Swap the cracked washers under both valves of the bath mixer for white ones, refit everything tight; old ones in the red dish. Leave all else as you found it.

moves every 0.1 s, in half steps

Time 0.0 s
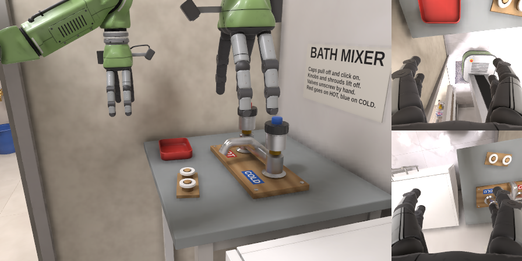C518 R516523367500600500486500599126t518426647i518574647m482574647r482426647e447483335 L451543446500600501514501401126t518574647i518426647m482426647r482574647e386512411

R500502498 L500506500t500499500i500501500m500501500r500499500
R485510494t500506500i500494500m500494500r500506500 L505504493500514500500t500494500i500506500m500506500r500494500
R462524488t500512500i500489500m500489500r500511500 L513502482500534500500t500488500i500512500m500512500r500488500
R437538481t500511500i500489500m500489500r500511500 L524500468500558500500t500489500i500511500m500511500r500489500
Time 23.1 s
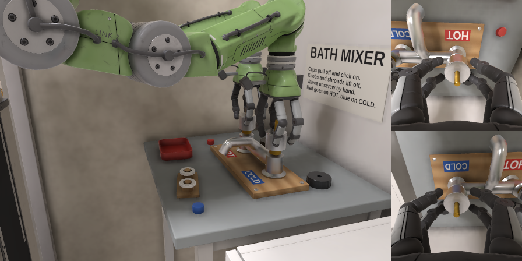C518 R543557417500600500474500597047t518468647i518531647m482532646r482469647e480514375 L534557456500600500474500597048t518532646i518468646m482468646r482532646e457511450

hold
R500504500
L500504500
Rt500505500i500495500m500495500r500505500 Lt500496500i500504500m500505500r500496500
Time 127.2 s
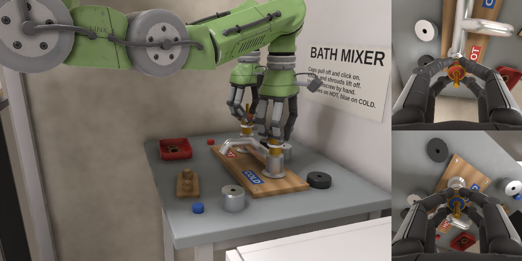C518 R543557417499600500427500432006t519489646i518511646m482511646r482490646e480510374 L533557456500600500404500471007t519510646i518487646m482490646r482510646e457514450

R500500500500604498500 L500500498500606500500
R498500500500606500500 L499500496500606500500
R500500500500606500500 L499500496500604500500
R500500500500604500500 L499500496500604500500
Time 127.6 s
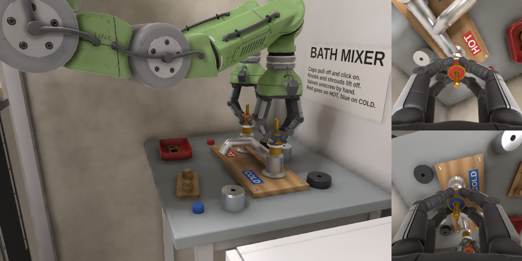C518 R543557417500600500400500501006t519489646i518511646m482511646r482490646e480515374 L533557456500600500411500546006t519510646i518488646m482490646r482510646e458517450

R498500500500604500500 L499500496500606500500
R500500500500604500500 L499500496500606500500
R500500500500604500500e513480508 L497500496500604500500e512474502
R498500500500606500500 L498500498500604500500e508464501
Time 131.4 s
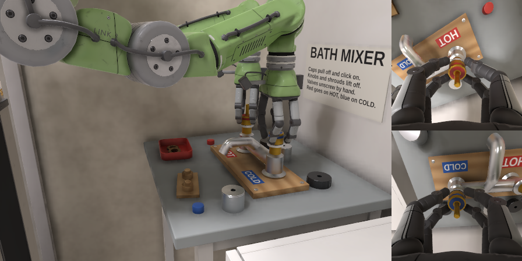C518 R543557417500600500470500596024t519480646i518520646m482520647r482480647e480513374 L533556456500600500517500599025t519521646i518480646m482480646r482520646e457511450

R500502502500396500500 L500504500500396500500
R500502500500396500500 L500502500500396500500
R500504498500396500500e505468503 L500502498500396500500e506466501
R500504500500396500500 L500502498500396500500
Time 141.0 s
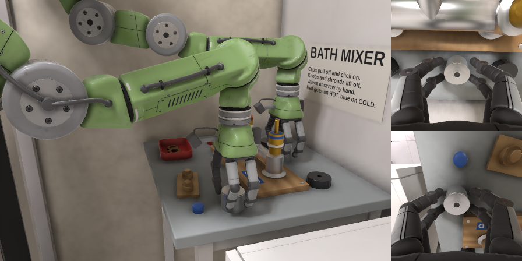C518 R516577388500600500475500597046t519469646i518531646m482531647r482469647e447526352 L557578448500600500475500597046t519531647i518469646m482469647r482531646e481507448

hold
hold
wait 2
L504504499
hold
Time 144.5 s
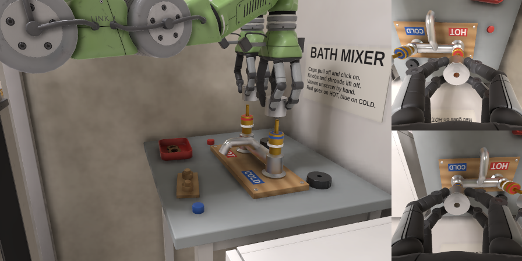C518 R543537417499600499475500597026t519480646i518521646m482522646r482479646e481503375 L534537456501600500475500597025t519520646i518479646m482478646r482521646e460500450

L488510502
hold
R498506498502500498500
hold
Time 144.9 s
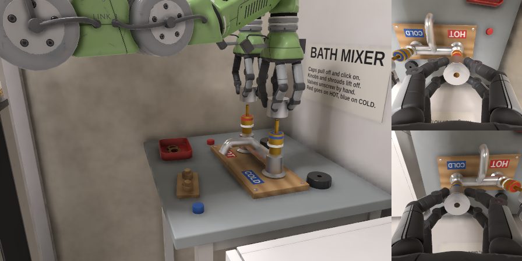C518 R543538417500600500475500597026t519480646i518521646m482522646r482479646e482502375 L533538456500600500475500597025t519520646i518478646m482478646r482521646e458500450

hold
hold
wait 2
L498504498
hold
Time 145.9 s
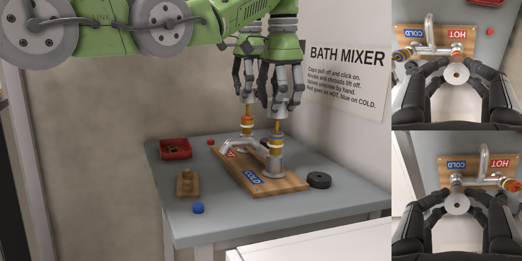C518 R543539417500600500475500597026t519480646i518521646m482522646r482479646e481504375 L533539456500600500475500597025t519520646i518478646m482478646r482521646e458501450

R500552500 L498550500
R500552500 L500552500
R500544500 L500544498
R500536500 L500534498
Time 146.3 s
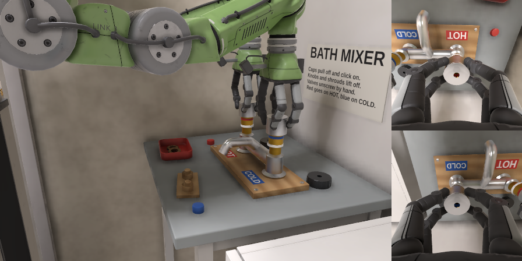C518 R543549417500600500475500597026t519480646i518521646m482522646r482479646e481510375 L533549456500600500475500597025t519520646i518478646m482478646r482521646e457506450

R500532500 L500530498
R498532500 L498532500
R498534500 L500534500
R500534500 L500534500
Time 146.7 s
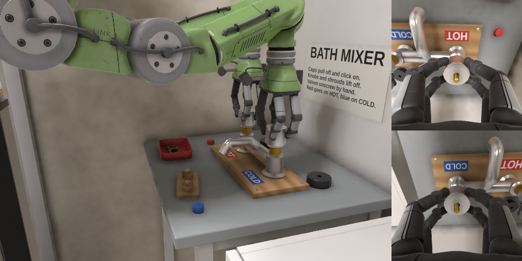C518 R543555417500600500475500597026t519480646i518521646m482522646r482479646e480513375 L533555456500600500475500597025t519520646i518478646m482478646r482521646e457509450

R500522500 L500522498
hold
hold
hold
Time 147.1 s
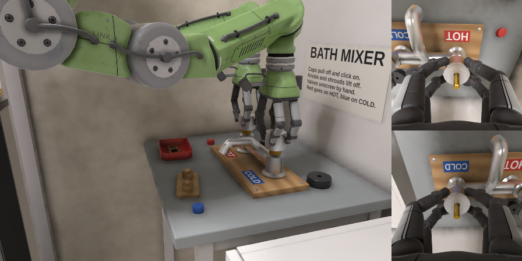C518 R543557417500600500475500597026t519479646i518522646m482522646r482479646e480514374 L533557456500600500475500597026t519520646i518478646m482478647r482521646e456510450

Rt499509497i501486495m501485495r501515495 Lt500490497i500514496m500515496r500485495
Rt500503499i500495499m500495499r500505499 Lt500497499i500505499m500505499r500495499
Rt500499500i500501500m500501500r500499500 Lt500501500i500499500m500499500r500501500
Rt500499500i500501500m500501500r500499500 Lt500501500i500499500r500501500
Rt500498500i500501500m500501500r500499500 Lt500501500i500499500m500499500r500501500
Rt500498500i500502500m500502500r500498500 Lt500502500i500498500m500498500r500502500
R500506500t500494500i500506500m500505500r500494500 Lt500506500i500494500m500494500r500505500
Rt500489500i500512500m500511500r500488500 Lt499513500i500488500m500488500r500512500
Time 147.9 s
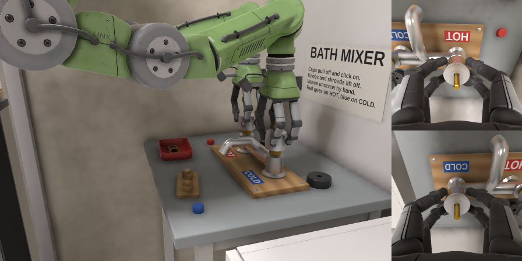C518 R543558417500600500475500597034t519475646i518526646m482526647r482475647e480514374 L533558456500600500475500597034t519524647i518474646m482474647r482525647e456510450

Ri500509500m500509500r500491500 Lt499510500i500491500m500491500r500509500
Ri500505500m500505500 Li500495500m500495500
Lt500501500
Rt499500500
R500502500 L500502500
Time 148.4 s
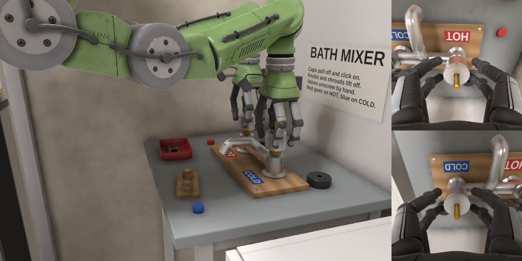C518 R543557417500600500475500597052t519466646i518534646m482534647r482466647e480515374 L533558456500600500475500597052t518534647i518466646m482466647r482534647e456510450

R500496500 L500494500
R500486500 L500484500
R500472500 L500472498
R504460499 L502464502e516470502
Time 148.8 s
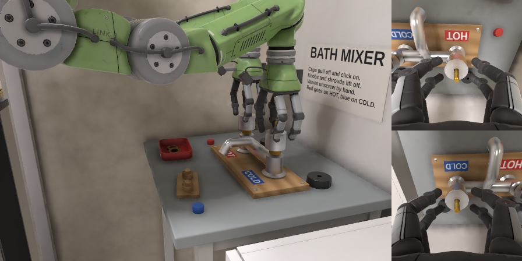C518 R543553417500600500475500597052t518466646i518534646m482534647r482466647e480513374 L533553456500600500475500597052t518534647i518466646m482466647r482534647e457509450

R516450496 L516464512e533470507
R533450491 L534474527
R562474485 L557494544
R584514479 L567520555
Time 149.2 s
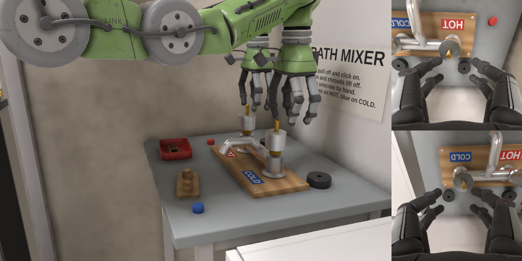C518 R552545415500600500475500597052t518466646i518534646m482534647r482466647e486506376 L541548463500600500475500597052t518534647i518466646m482466647r482534647e465507452

R584552479 L567546555
R572578481 L557568546
R550596484 L542584534
R535600489500500498500 L526588522
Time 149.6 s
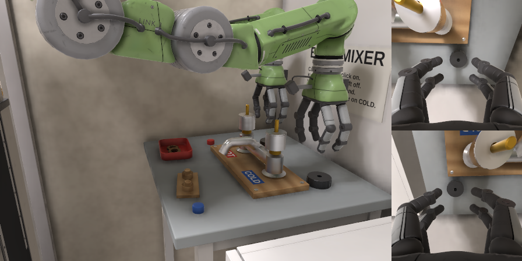C518 R566561411499600500475500597052t518466646i518534646m482534647r482466647e497509377 L552563472499600500475500597052t518534647i518466646m482466647r482534647e476508457

R517590493 L512580510
R508572497 L505562505
R502542500 L502536502
R502518500 L502514500
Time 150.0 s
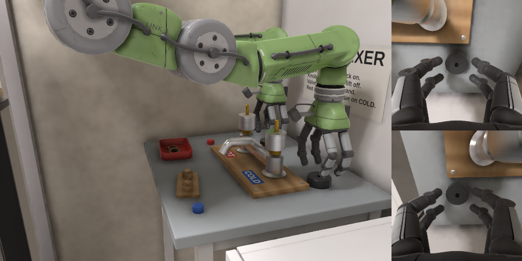C518 R568573410500600500475500597052t518466646i518534646m482534647r482466647e498513377 L553573473500600500475500597052t518534647i518466646m482466647r482534647e477512458

hold
R500504500
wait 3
L502502500
hold
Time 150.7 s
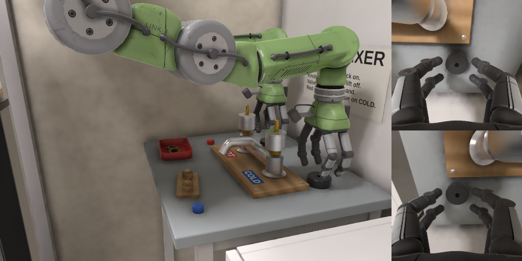C518 R568573410500600500475500597052t518466646i518534646m482534647r482466647e498513377 L553573473500600500475500597052t518534647i518466646m482466647r482534647e477512458

hold
hold
R500522502e507480503 L502522500
R498540502 L502540500
R500542502 L500542500
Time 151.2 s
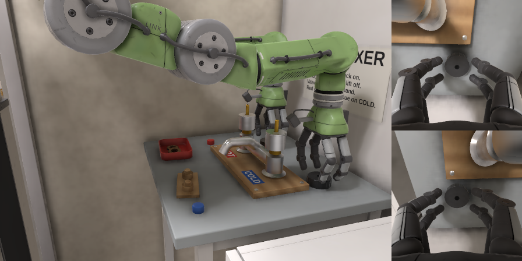C518 R568577411500600500475500597052t518466646i518534646m482534647r482466647e498514377 L553577473500600500475500597052t518534647i518466646m482466647r482534647e478513458

R502532502 L502532500
R502518500 L502520500
R500508500
hold
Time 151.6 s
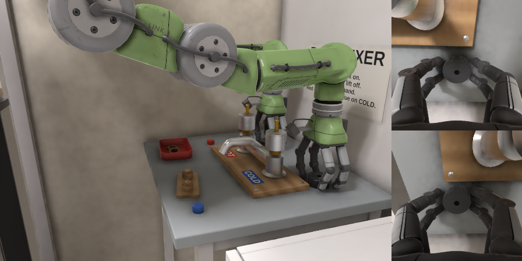C518 R568581411500600500475500597052t518466646i518534646m482534647r482466647e498515377 L553581473500600500475500597052t518534647i518466646m482466647r482534647e478514458

hold
Rt500502500i500498500m500497500r500503500 Lt500497500i500503500m500503500r500497500
Rt500504500i500496500m500495500r500505500 Lt500495500i500505500m500505500r500495500
Rt500504500i500496500m500495500 Lt500495500m500505500
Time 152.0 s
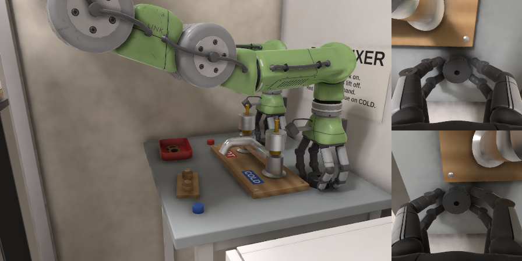C518 R568581411500600500475500597048t518468646i518532646m482531647r482468647e498515377 L553581473500600500475500597047t518532647i518468646m482468647r482532647e478514458

Rt500504500i500496500m500495500r500505500 Lt500495500i500505500m500505500r500495500
Rt500504500i500496500m500495500r500505500 Lt500495500i500505500m500505500r500495500
Rt500504500i500496500m500495500r500505500 Lt500495500i500505500m500505500r500495500
Rt500504500i500496500m500499500r500501500 Lt500500499i500505500m500501500r500495500
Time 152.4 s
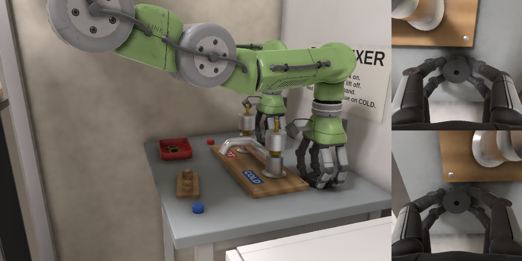C518 R568581411500600500475500597039t518473646i518528646m482527647r482473647e498515377 L553581473500600500475500597038t518527647i518473647m482473647r482527647e478514458

Rt500499501i500496501 Lt500495498i500506498m500507498r500494498
Rt500498500i500496500 Lt500486496i500518494m500520494r500482494
Rt500508497i500490497m500487496r500513496 Lt500478493i500529488m500531488r500471488
Rt500519494i500479492m500475491r500526491 Lt500477491i500531486m500533486r500468486
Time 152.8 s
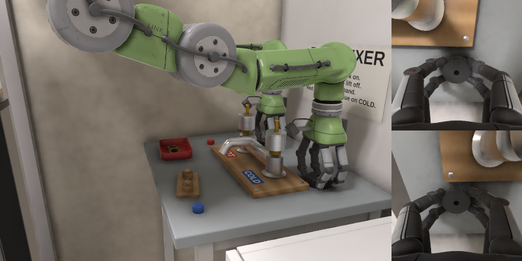C518 R568581411500600500475500597036t518473646i518525646m482526647r482473647e498515377 L553581473500600500475500597033t519524646i518476646m482475646r482524646e478514458

Rt500524491i500469486m500466485r500535485 Li500531487
Rt500522492m500467486r500532486 Lt499479492
R502496500 L500496500
R502486500r500531487 L500484500
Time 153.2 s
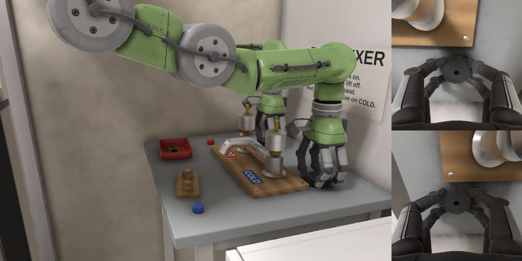C518 R568580411500600500475500597031t519476646i518523646m482524646r482476646e498515377 L553580473500600500475500597031t519523646i518476646m482476646r482524646e478514458

R500462500i500470487 L500462498
R496438503 L499440496
R490420503 L493422493
R484410504 L488410488
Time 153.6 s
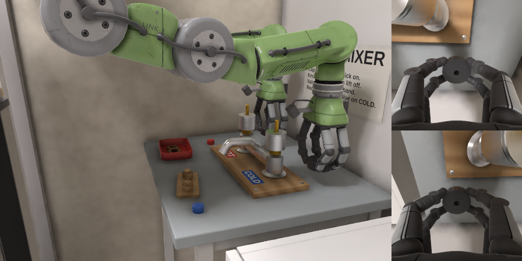C518 R567568411500600500475500597031t519476646i518523646m482524646r482476646e497512377 L553568472500600500475500597031t519523646i518476646m482476646r482524646e476511458

R475406506 L479408481
R465408511 L472410476
R454416515 L461418469
R442426517 L452428461
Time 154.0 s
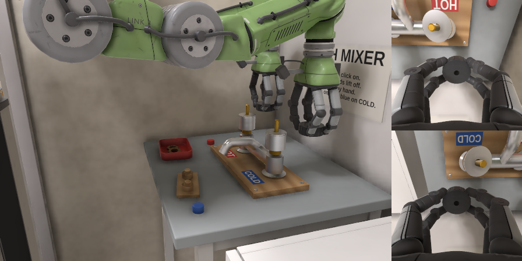C518 R560548413501600500475500597031t519476646i518523646m482524646r482476646e492507377 L547549467501600500475500597031t519523646i518476646m482476646r482524646e471505455

R430444519 L442446452
R424462521 L439462446
R438490517 L449488455
R461514512e484474500 L465510471
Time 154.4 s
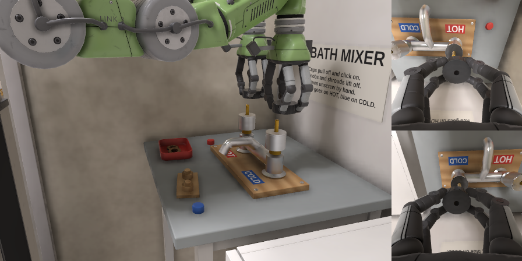C518 R545539416501600500475500597031t519476646i518523646m482524646r482476646e483505376 L535539458501600501475500597031t519523646i518476646m482476646r482524646e460502451

R483520507e496472503 L483518484
Re505468503
hold
hold
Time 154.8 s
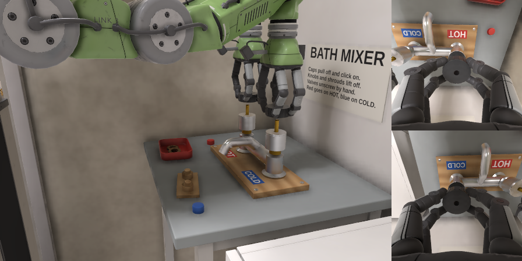C518 R543541417500600500475500597031t519476646i518523646m482524646r482476646e482505376 L534541456500600500475500597031t519523646i518476646m482476646r482524646e458503450

hold
hold
R498504500 L498504498
L498504498
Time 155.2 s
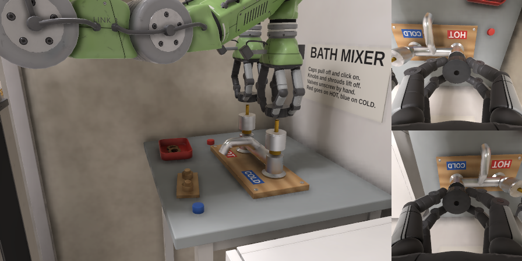C518 R543541417500600500475500597031t519476646i518523646m482524646r482476646e481505375 L533541456500600500475500597031t519523646i518476646m482476646r482524646e458503450

hold
hold
hold
R498514500t499524490i501465483m501463482r501536482e507466505 L498514500t499476489i501535483m501536482r501465483e508486501
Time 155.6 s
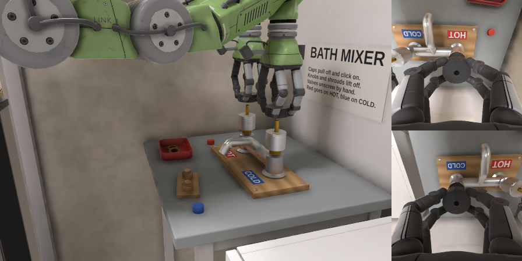C518 R543541417500600500475500597031t519476646i518523646m482524646r482476646e481505375 L533541456500600500475500597031t519523646i518476646m482476646r482524646e458503450

R498526500t499529486i501458477m501457476r501543476e505482503 L498526500t499470486i501542477m501543476r501458477e508484501
R500534500t499530486i501457476m501456475r501544475 L500534498t499470485i501543476m501544475r501457476
R502536500t499530486i501458476m501456475r501544475 L500534498t499470485i501543476m501544475r501457476
R500540500i501458476m501456475r501544475 L498540498i501543476m501543476r501457476
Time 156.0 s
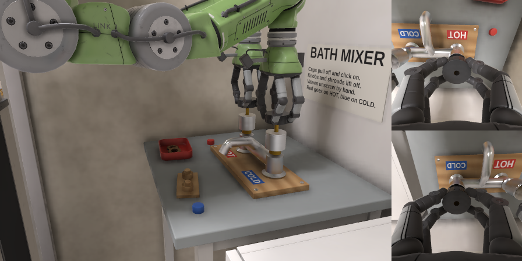C518 R543545417500600500475500597030t519477645i518523645m482524645r482476645e481508375 L533545456500600500475500597030t519523645i518477645m482476645r482523645e457505450

R498548500 L498550498
R498556500i501458476m501457476r501544475 L498558498
R498554500i501458477m501457476r501544476 L498556498
R498542498 L498544498
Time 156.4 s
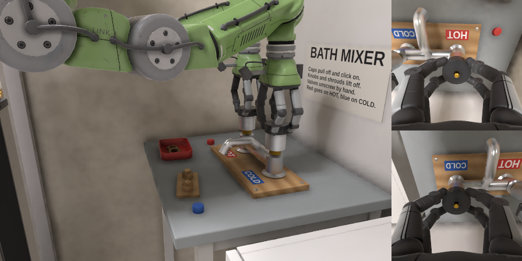C518 R543551417501600500475500597030t519477645i518523645m482523645r482476645e481512375 L533551456501600500475500597030t519523645i518477645m482476645r482523645e457509450

R498532498 L498532498
R498520500 L498520498
R498506500 L498506498
R498504498 L498504498
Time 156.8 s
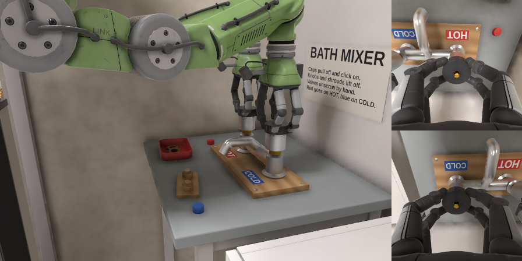C518 R543551417500600500475500597030t519477645i518523645m482523645r482476645e481511375 L533551456500600500475500597030t519523645i518477645m482476645r482523645e457508450

R498504498
hold
hold
Rt500516494i500477491m500476491r500524491 Lt499484494i500524491m500524491r500476491
Rt500499500i500499500m500499500r500501500 Lt500499500i500501500m500501500r500499500
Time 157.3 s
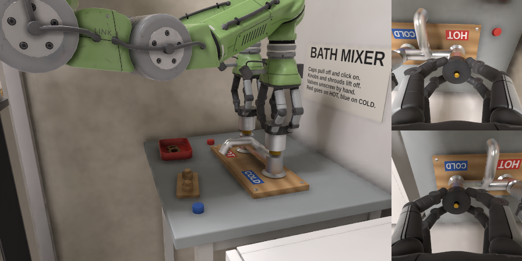C518 R543551417500600500475500597031t520477645i518523645m482524646r482476646e481511375 L533551456500600500475500597031t519523645i518476645m482476646r482524646e457508450

Ri500501500m500501500r500499500 Lt500501500i500499500m500499500r500501500
Rt500499500i500501500m500501500r500499500 Lt500501500i500499500m500499500r500501500
Rt500499500i500501500m500501500r500499500 Lt500501500i500499500m500499500r500501500
Rt500498500i500501500m500501500r500498500 Lt500502500i500498500m500498500r500501500
R498506500t499497500i500502500m500502500r500497500 Lt500503500i500497500m500497500r500503500
Ri500502500 Li500497500
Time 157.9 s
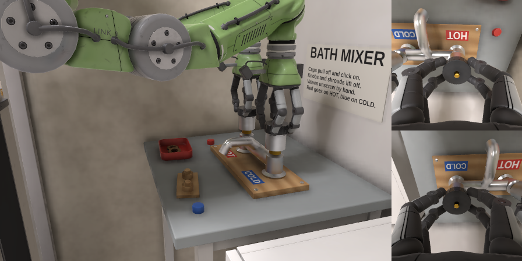C518 R543551417500600500475500597038t519473645i518526646m482528646r482472646e481511375 L533551456500600500475500597039t519527645i518473646m482472646r482528646e457508450

Rt500499500 L498504498i500499500m500498500
Lm500500499
R500500500t500501500 L500498498t500499500m500501500
R500492500r500501500 L500490500
